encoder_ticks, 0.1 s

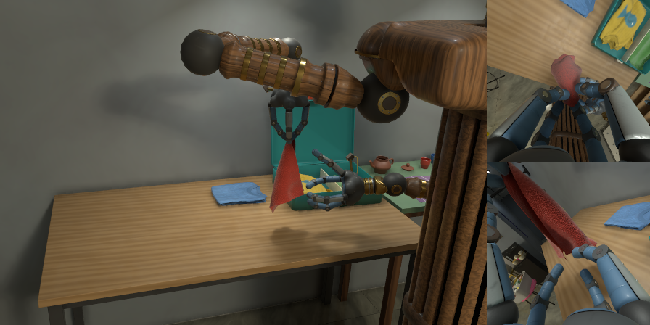R joints 67 31 -128 118 -159 15 -7, 469 218 183, 38 91 -14, 10 -19 -98, 180, tips 0 -150 153, 23 0 179, 0 50 179, -30 0 179. L joints 74 102 -88 133 -79 79 36, 503 301 379, 3 -8 -100, 92 -38 6, 38, tips 0 30 179, 10 0 178, 0 -28 179, -9 0 177. Torso joints 410. Base. Camera -897 902 872, 89 -28 -37, -29 -96 3
2815,2398,590,3392,238,2222,1972,180,0,-150,153,23,0,179,0,50,179,-30,0,179,2893,3205,1050,3559,1150,2943,2455,38,0,30,179,10,0,178,0,-28,179,-9,0,177,410,0,0,2048

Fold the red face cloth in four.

2823,2381,587,3390,255,2231,1941,180,0,-150,153,22,0,179,0,49,179,-30,0,179,2893,3205,1050,3559,1149,2943,2455,38,0,30,179,3,0,174,0,-27,179,-5,0,176,411,0,0,2048
